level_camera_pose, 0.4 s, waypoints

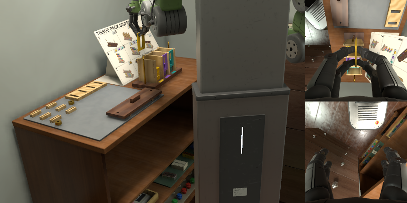R 370 523 1437, 0 100 0, -100 0 -2, 126, tips 18 -74 147, 18 74 147, -18 74 147, -18 -74 147. L -82 402 1680, -1 100 0, -85 0 53, 0, tips 19 6 146, 18 -8 146, -18 -7 147, -18 7 146. Base. Camera 672, -3 41 91, 100 7 0
R592631609500600500400500498126t500500500i500500500m500500500r500500500 L479600670499600500415500553000t500500500i500500500m500500500r500500500 B500500500

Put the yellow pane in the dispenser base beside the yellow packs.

R593631609 L497607674500600500415500553000t500480489i500526484m500529482r500471483
